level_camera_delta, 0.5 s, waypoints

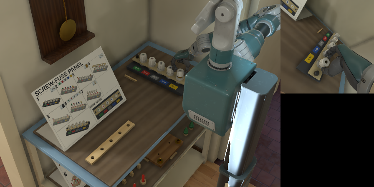R 203 1200 1500, 1 100 0, -84 0 54, 41, tips 15 19 124, 23 75 126, 7 75 125, -10 40 65, -21 39 60. Base. Camera 1309, 0 67 74, 100 0 0

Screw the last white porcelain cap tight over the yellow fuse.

R500499501500432501499t500500500i500500500m500500500r500500500l501500500 B500500500
